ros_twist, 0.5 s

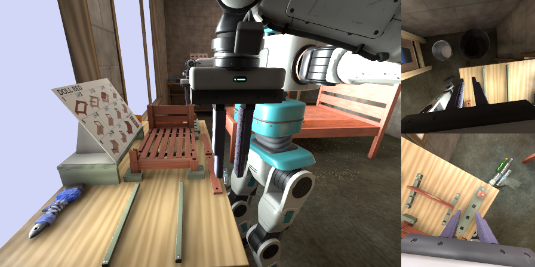R 192 -578 157, 0 0 -100, -100 -6 0, 44. L 419 380 253, 0 0 -100, 97 -25 0, 24. Base. Camera 561 625 425, -32 -88 -36, -94 34 1

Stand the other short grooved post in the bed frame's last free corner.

right_twist: {linear: {x: -0.085, y: -0.113, z: -0.079}, angular: {x: 0.01, y: 0.00, z: -0.60}}
right_gripper: {position: 0.044}
left_twist: {linear: {x: 0.000, y: 0.000, z: 0.000}, angular: {x: 0.00, y: 0.00, z: 0.00}}
left_gripper: {position: 0.024}
cmd_vel: {linear: {x: 0.000, y: 0.000}, angular: {z: 0.000}}
